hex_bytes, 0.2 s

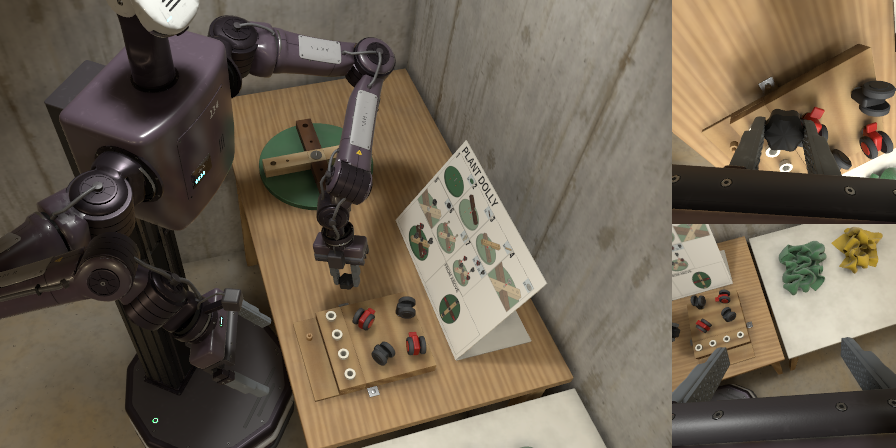R -86 948 485, 65 76 0, 4 -3 -100, 110. L 66 1273 841, 17 97 -19, 94 -22 -25, 35. Base. Camera 1393, 3 79 62, 100 -3 0

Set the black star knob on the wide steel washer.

800800800800800800000A9C7F87A4776831441C40800800800
